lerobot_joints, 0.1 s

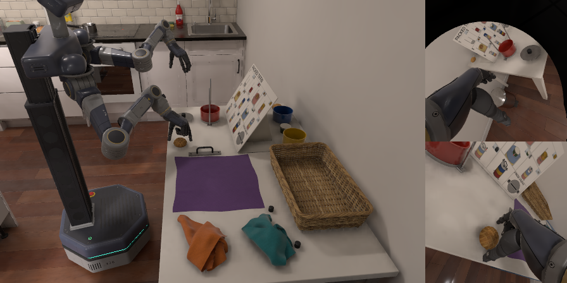R joints 64 63 -92 117 27 -94 62, 451 -278 874, -6 -16 -98, 94 -33 0, 58, tips 15 -3 126, 15 96 126, 6 43 73, -10 40 65, -21 39 59. L joints -22 88 71 77 -44 -116 -94, 559 221 1023, 0 0 -100, -58 82 0, 96, tips 15 12 123, 21 -106 124, 4 -106 125, -13 -107 122, -28 -104 102. Torso joints 532. Base. Camera 245 -1392 1604, 26 79 -55, 95 -31 0
{"right_j1.pos": 64.1, "right_j2.pos": 63.2, "right_j3.pos": -91.6, "right_j4.pos": 117.4, "right_j5.pos": 27.1, "right_j6.pos": -94.4, "right_j7.pos": 62.0, "right_grip.pos": 60, "right_thumb_x.pos": 15.3, "right_thumb_y.pos": -3.1, "right_thumb_z.pos": 125.5, "right_index_x.pos": 15.1, "right_index_y.pos": 95.9, "right_index_z.pos": 126.4, "right_middle_x.pos": 6.3, "right_middle_y.pos": 43.4, "right_middle_z.pos": 73.3, "right_ring_x.pos": -9.7, "right_ring_y.pos": 40.3, "right_ring_z.pos": 65.4, "right_little_x.pos": -21.4, "right_little_y.pos": 38.9, "right_little_z.pos": 58.7, "left_j1.pos": -21.6, "left_j2.pos": 88.0, "left_j3.pos": 70.8, "left_j4.pos": 77.0, "left_j5.pos": -44.0, "left_j6.pos": -115.7, "left_j7.pos": -93.6, "left_grip.pos": 100, "left_thumb_x.pos": 15.1, "left_thumb_y.pos": 12.0, "left_thumb_z.pos": 123.1, "left_index_x.pos": 21.1, "left_index_y.pos": -105.7, "left_index_z.pos": 124.2, "left_middle_x.pos": 4.0, "left_middle_y.pos": -106.2, "left_middle_z.pos": 125.3, "left_ring_x.pos": -12.5, "left_ring_y.pos": -106.9, "left_ring_z.pos": 121.5, "left_little_x.pos": -28.1, "left_little_y.pos": -104.4, "left_little_z.pos": 102.2, "t1.pos": 532.3, "forward.pos": 0.0, "left.pos": 0.0, "turn_left.pos": 0.0}

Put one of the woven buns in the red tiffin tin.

{"right_j1.pos": 64.8, "right_j2.pos": 62.0, "right_j3.pos": -93.4, "right_j4.pos": 116.8, "right_j5.pos": 25.3, "right_j6.pos": -93.0, "right_j7.pos": 62.2, "right_grip.pos": 60, "right_thumb_x.pos": 15.4, "right_thumb_y.pos": -2.7, "right_thumb_z.pos": 124.5, "right_index_x.pos": 15.1, "right_index_y.pos": 95.8, "right_index_z.pos": 125.2, "right_middle_x.pos": 6.3, "right_middle_y.pos": 43.4, "right_middle_z.pos": 74.2, "right_ring_x.pos": -9.9, "right_ring_y.pos": 40.0, "right_ring_z.pos": 65.9, "right_little_x.pos": -21.4, "right_little_y.pos": 39.1, "right_little_z.pos": 59.6, "left_j1.pos": -21.6, "left_j2.pos": 88.0, "left_j3.pos": 70.8, "left_j4.pos": 77.0, "left_j5.pos": -44.0, "left_j6.pos": -115.7, "left_j7.pos": -93.6, "left_grip.pos": 100, "left_thumb_x.pos": 15.1, "left_thumb_y.pos": 12.0, "left_thumb_z.pos": 123.1, "left_index_x.pos": 21.1, "left_index_y.pos": -105.7, "left_index_z.pos": 124.2, "left_middle_x.pos": 4.0, "left_middle_y.pos": -106.2, "left_middle_z.pos": 125.3, "left_ring_x.pos": -12.5, "left_ring_y.pos": -106.9, "left_ring_z.pos": 121.5, "left_little_x.pos": -28.1, "left_little_y.pos": -104.4, "left_little_z.pos": 102.2, "t1.pos": 532.3, "forward.pos": 0.0, "left.pos": 0.0, "turn_left.pos": 0.0}
